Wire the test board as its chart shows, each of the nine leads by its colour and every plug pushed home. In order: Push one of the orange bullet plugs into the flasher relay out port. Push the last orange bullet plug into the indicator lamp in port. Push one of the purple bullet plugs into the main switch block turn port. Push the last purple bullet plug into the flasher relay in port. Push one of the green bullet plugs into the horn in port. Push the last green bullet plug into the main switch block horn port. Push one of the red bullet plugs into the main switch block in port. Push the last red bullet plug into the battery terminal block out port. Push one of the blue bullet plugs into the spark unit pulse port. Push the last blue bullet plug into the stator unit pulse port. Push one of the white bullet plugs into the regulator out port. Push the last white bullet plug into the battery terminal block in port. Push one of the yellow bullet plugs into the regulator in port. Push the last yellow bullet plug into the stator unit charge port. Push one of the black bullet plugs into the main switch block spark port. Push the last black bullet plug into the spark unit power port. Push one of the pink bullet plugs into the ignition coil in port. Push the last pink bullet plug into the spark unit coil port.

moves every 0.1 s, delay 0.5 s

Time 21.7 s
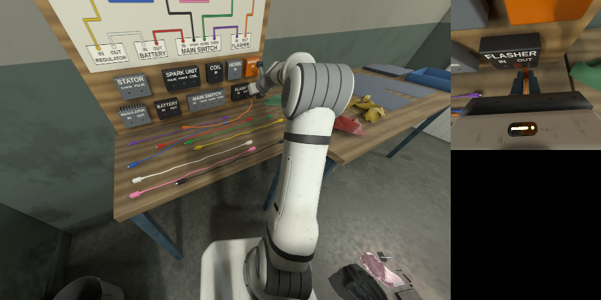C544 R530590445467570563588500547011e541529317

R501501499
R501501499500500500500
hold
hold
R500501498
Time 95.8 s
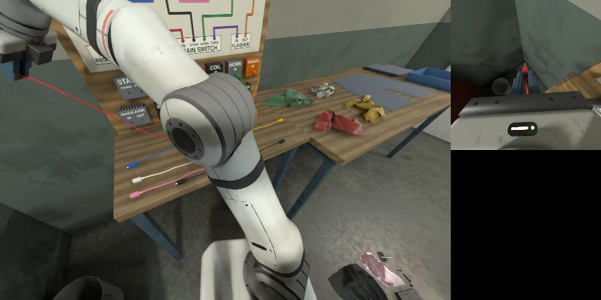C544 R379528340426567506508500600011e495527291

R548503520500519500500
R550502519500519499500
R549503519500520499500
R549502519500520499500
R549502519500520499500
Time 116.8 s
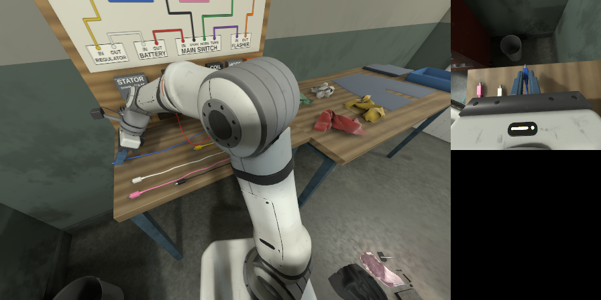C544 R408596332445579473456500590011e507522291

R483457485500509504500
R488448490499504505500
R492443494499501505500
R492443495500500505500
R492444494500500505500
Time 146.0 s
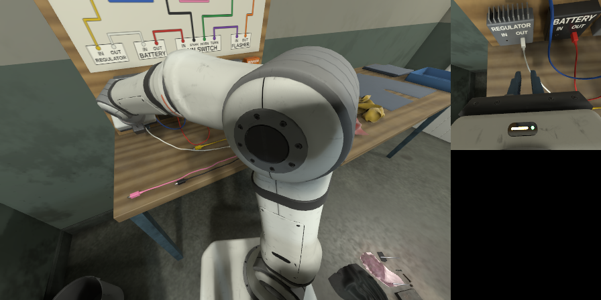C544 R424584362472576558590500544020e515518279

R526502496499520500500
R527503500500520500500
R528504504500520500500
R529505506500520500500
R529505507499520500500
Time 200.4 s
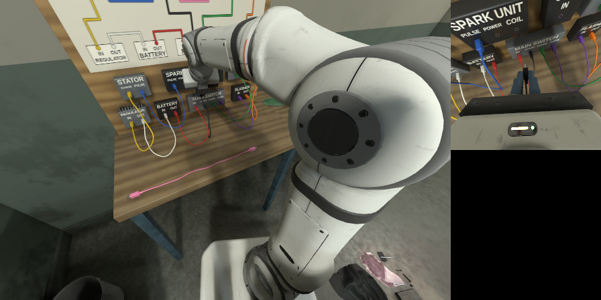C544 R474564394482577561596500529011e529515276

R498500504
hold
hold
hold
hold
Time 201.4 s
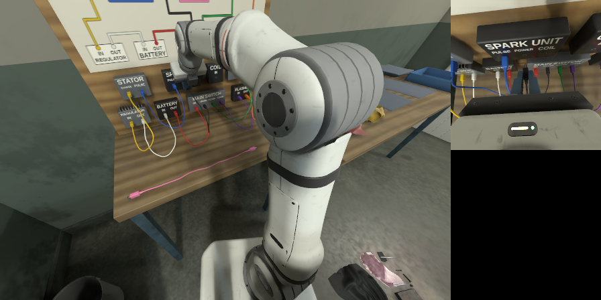C544 R461561402471577556589500546011e523518288

R496498509501500501500
R496500509
R496500509502500500500
R496501510
R495501511
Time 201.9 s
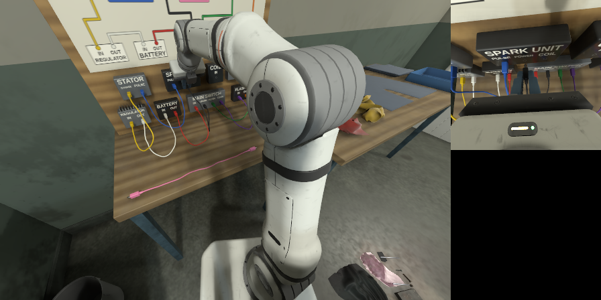C544 R459561406471578556589500546011e521519291

R495501512
R498501505
R500501501501500501500
R501500500
hold
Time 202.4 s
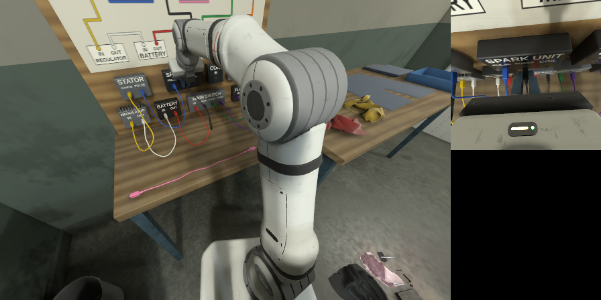C544 R458561409471577556588500547011e519520295

hold
R502500500
R504501500
hold
hold
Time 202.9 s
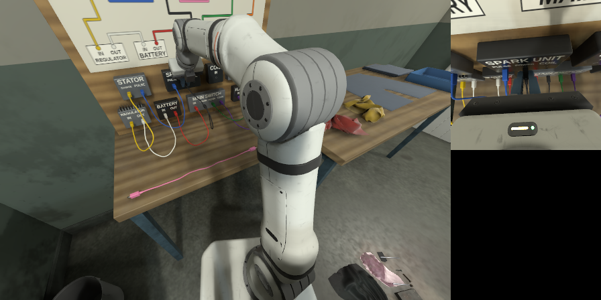C544 R458561409470577556588500547011e520520295

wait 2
R500501505
R497501508501502500500
R496501509
hold
R498501506502500501500
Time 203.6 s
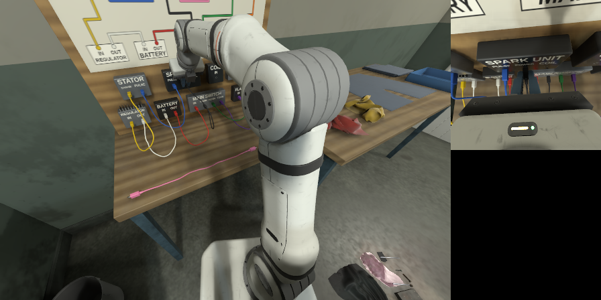C544 R458561409469577556588501547011e520520294

R500501504502500501510
R500501503501500500509
hold
hold
R501499498
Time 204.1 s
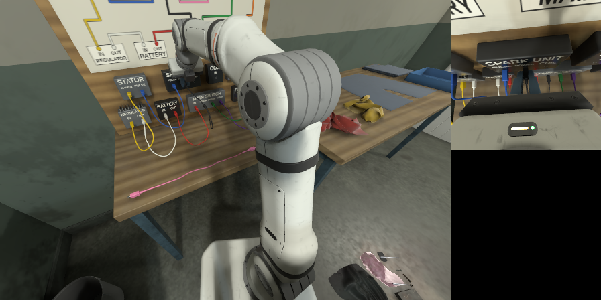C544 R457561410471578556589500546011e519521296

R504493492
R508487485501502500500
R514482475500507500500
R519482468500513500500
R521483466500517500500
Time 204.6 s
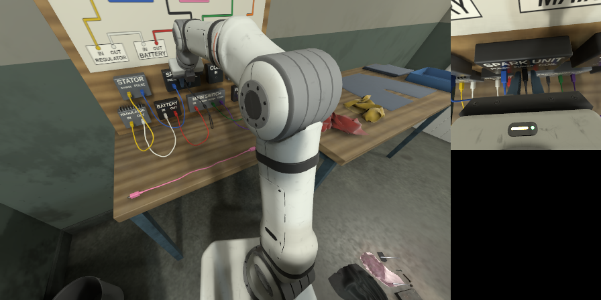C544 R458561410471577556589500546020e519521295

R521486466500518500500
R521491469499519500500
R522495471499519500500
R522500473499519500500
R523504475499519500500
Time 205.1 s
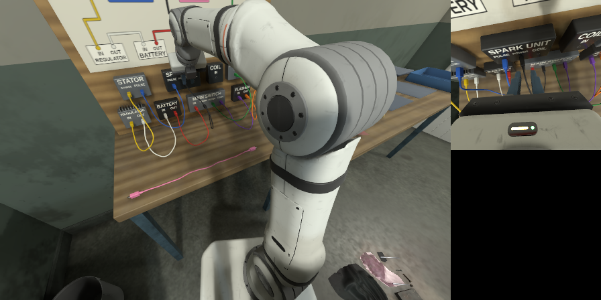C544 R464554399478577560594500535020e523517286

R524510477499519500500
R524515480499519500500
R524521482500519500500
R525524484500519500500
R525526484499519500500
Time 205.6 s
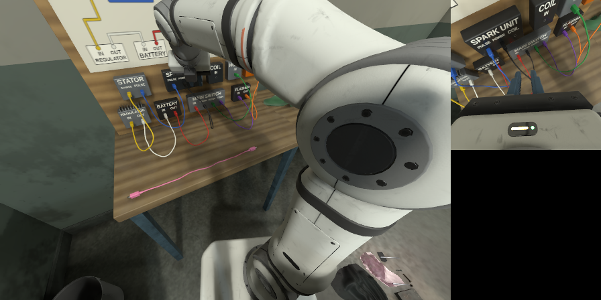C544 R475551384498577563600500502020e530515272

R525527484499519500500
R525527484499519500500
R525527484499519500500
R524527484499519500500
R524527483500519500500
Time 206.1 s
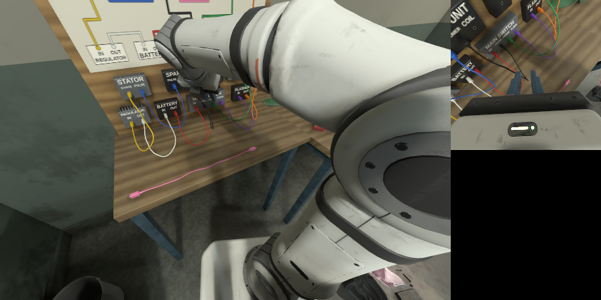C544 R488561374519577560595501468020e534515266

R525526483500519500500
R525527483499519500500
R524527484499519500500
R524527484499519500500
R525528487500517500500
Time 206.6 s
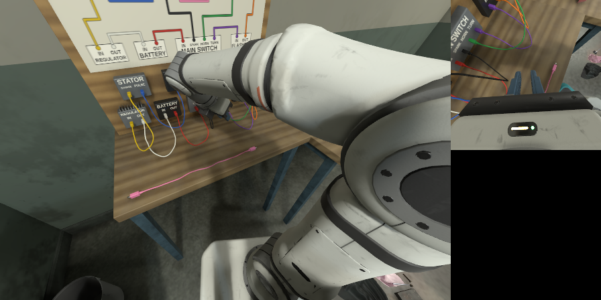C544 R501575366538578549579500439020e536515265

R526529492500514500500
R523524498499508500500
R516517502499504500500
R508508502500501500500
R503503501
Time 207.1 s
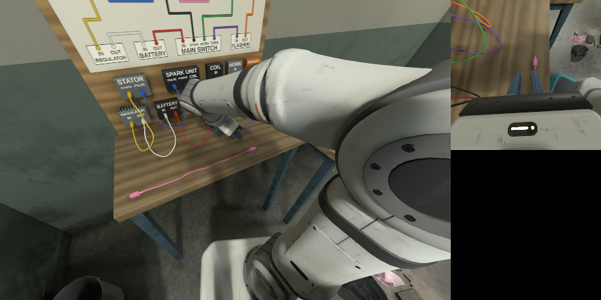C544 R514589357552579533554500416020e535515265

hold
hold
R505507502500499500500
R510514504500498500500
R512518506500498500500
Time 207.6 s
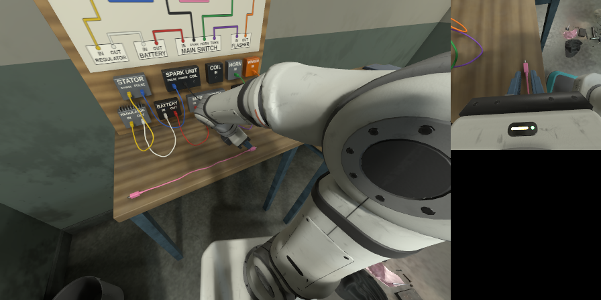C544 R522598356555579527545500410020e534515267

R511516505500498500500
R508513503
R505510502500499500500
R502506501
hold
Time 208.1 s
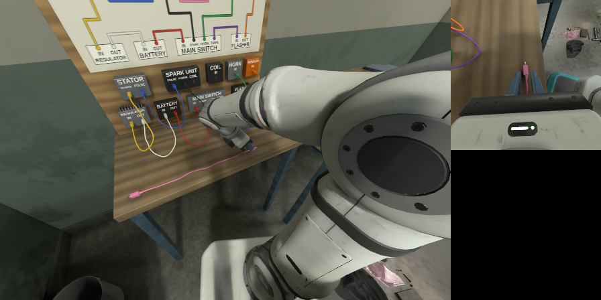C544 R525602358555579528546500411020e534515268

R501504501500500500480
hold
hold
hold
hold
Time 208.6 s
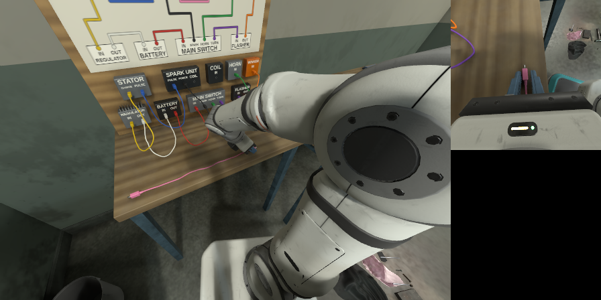C544 R528607359555578530548500412020e533515270

hold
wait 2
R501502501
R497494500
R493484500500498501500
R489473505500492500500
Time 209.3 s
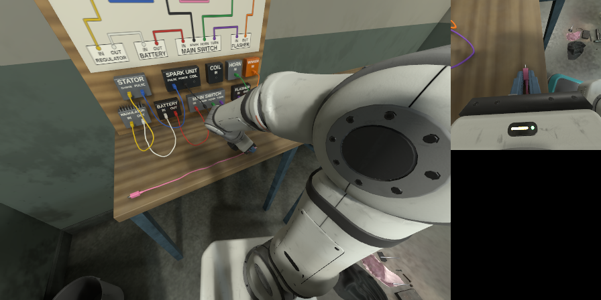C544 R528606359555578529547500412011e533515270

R487470513500487500500
R487474520500483500500
R488480523500482500500
R489483524501481500500
R489483524501481500500
R490483524501481500500
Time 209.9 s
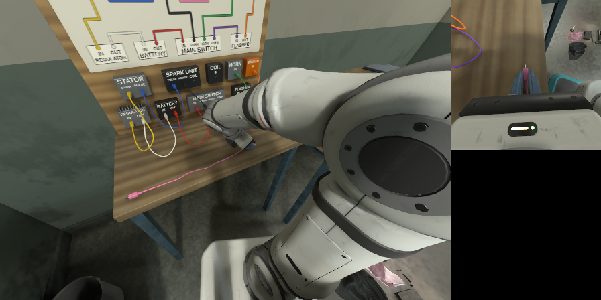C544 R525601360553579532552500414011e534515267

R489483524501481500500
R489484524501481500500
R489484523501481500500
R489484523500481500500
R489484523500481500500
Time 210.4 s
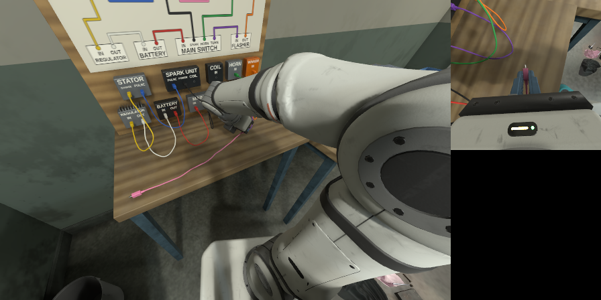C544 R518589372538579548578500438011e536515264

R489484523500481500500
R489483523501481500500
R488483522501481500500
R489484522501481500500
R489484522500481500500
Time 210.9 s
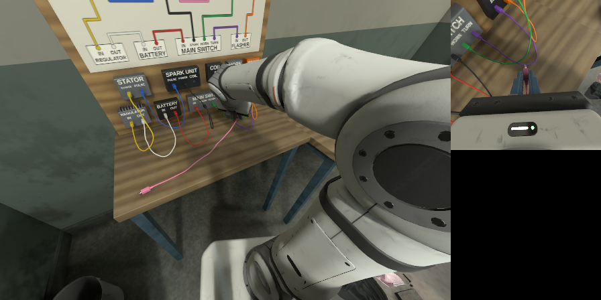C544 R513581384520578559594501467011e535515266

R489484522500481499500
R488484522501481499500
R488484521501481500500
R488484523501482500500
R487485524500482500500
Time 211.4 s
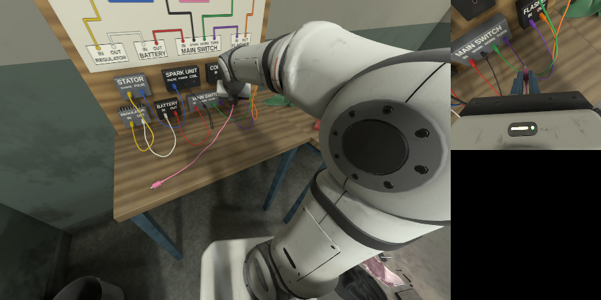C544 R507573395501578563600501497011e534515270

R486489526500485500500
R486492527500489500500
R487497525501494500500
R490500520501497500500
R494500511
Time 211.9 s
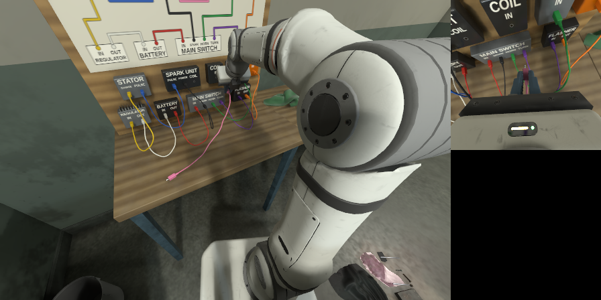C544 R501565406481577560595500530011e532516280

hold
hold
hold
hold
R498499504498500499500
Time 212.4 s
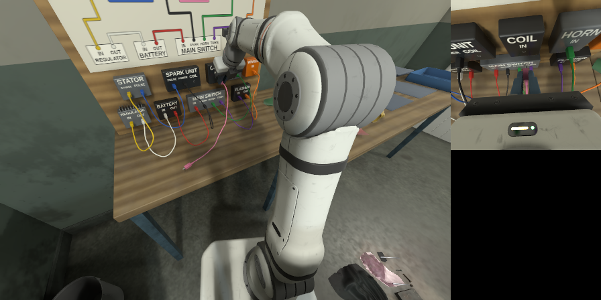C544 R495561419471577556589500546011e530519294

R496498508496500499500
R495499511496500498500
R496499510497500498500
R496499509
R495499509500500501500
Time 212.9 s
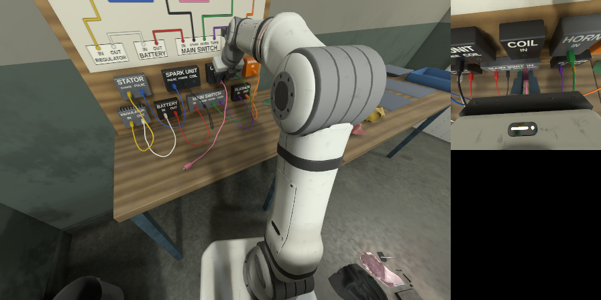C544 R494561420471577556589500546011e529519295

R495500508501500501500
R496502510
R495501511
R495501511502500501500
R498501505501500501500
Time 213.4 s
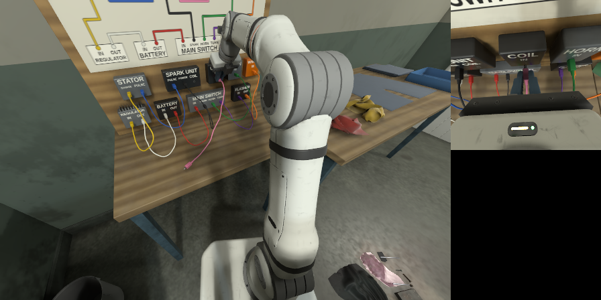C544 R492561424473581552589500546011e527522303

R500501500500500500500
R501501500
hold
hold
R500501499
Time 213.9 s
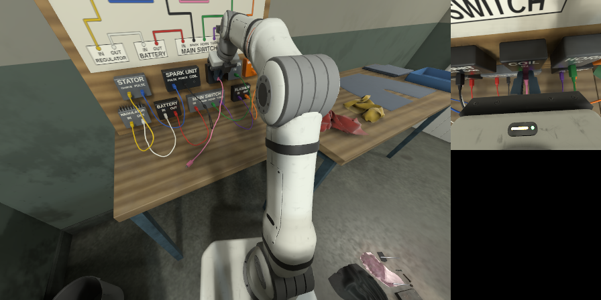C544 R490560427473581552589500546011e526524307

R499500498
hold
hold
R497501504501500501500
R496501508
R496501509
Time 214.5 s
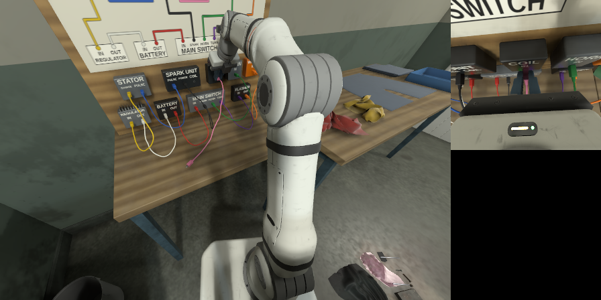C544 R491560427473581552589500546011e526524306

hold
R497501506
R499501504501500500510
R499501503501500500509
hold
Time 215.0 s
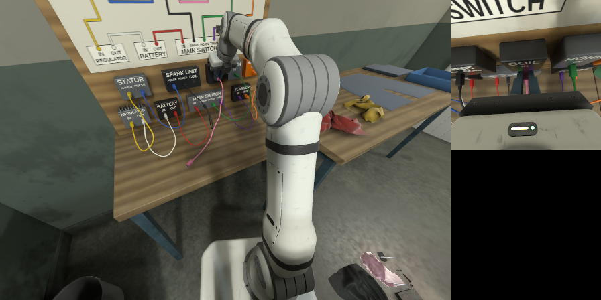C544 R490560427473581552589500546011e526524307

hold
R501497498
R503492492500499500500
R506485483500497500500
R503483473500492500500
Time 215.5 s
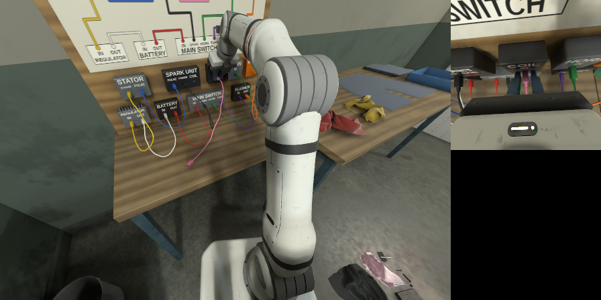C544 R490561428473581552589500546021e526524307

R498485468500485500500
R494489467500481501500
R492492469500480501500
R491494470500480500500
R491493471500480500500
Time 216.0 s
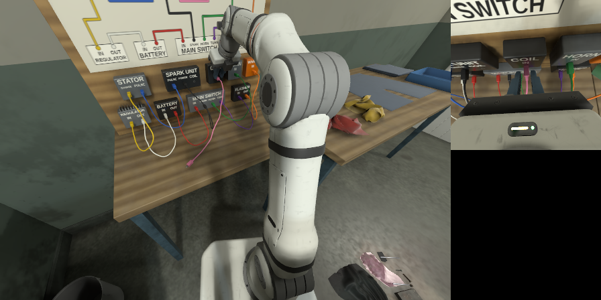C544 R492557423471581551587500549020e527523304

R492495471500480500500
R492496471500480500500
R492498471500480500500
R492501472499480500500
R493504474499480500500
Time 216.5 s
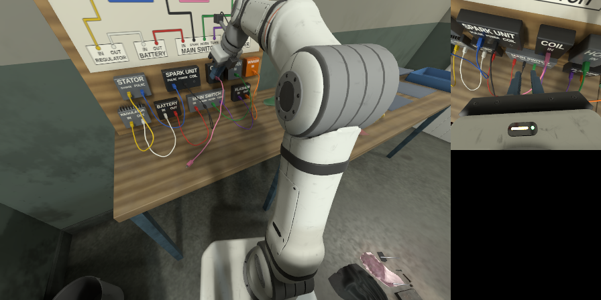C544 R488552407456580540566500575020e530519294

R493507475500480501500
R493509475500480501500
R493511475499480500500
R493514477499480500500
R493517478499480500500
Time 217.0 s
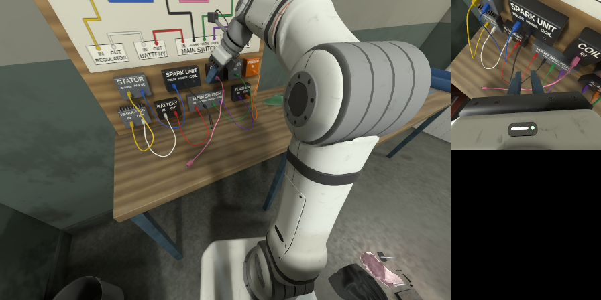C544 R484551392444580522536500593020e531517289

R493520478500481500500
R494523479500481500500
R495523480500480500500
R495524481499480500500
R494524481499480500500
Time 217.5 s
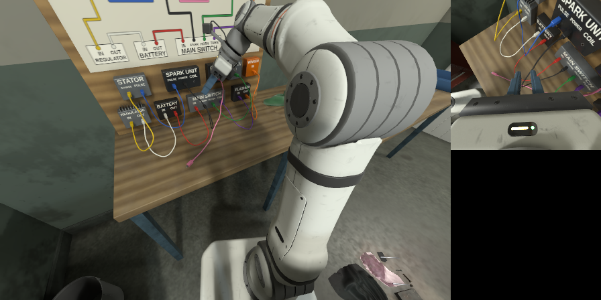C544 R480557378440580498497500600020e531517288

R495524480500480501500
R495524481500480501500
R495524480499480500500
R495524481499480500500
R496524481500480500500
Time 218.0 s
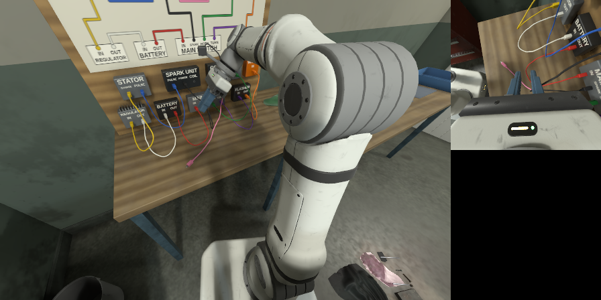C544 R478568369443579479466500594020e530518290

R496524481500480500500
R495525481500481500500
R494526479500482500500
R493527478500485500500
R491523480500490500500
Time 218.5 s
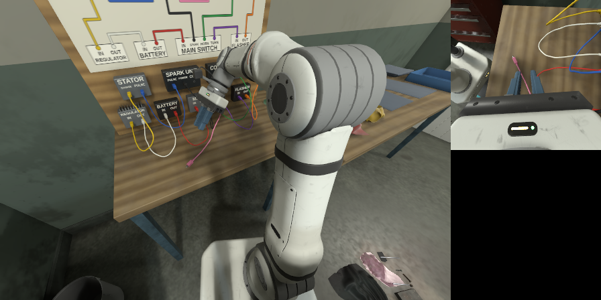C544 R475581359453579460435500576020e528519294

R493517484500495500500
R496509491
hold
hold
R500500500
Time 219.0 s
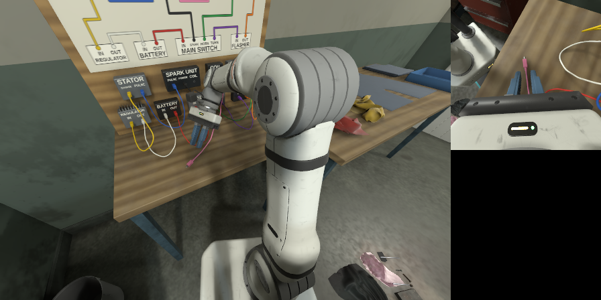C544 R472595348467579448415500553020e524520296

R499501499
R497507495500499500500
R495514491500498500500
R493517490500498500500
R494516491500498500500
R496512493
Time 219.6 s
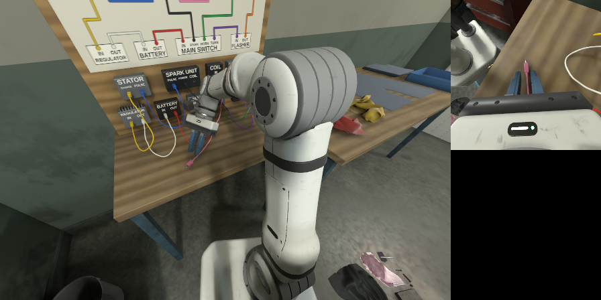C544 R470598345469579447414500551020e523520296

R498509495
R498505498
R499503499
R499503499500500500480
hold
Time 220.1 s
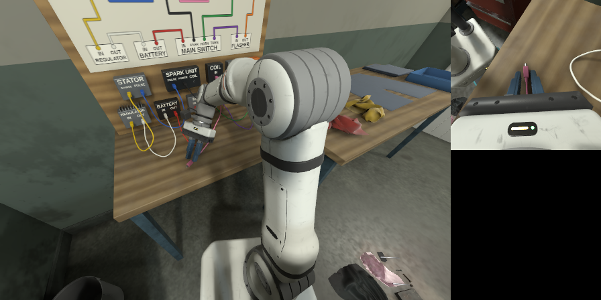C544 R468604341470579446412500548020e521520296

hold
hold
R500498501
R502488505500501500500
R505478509500505500500
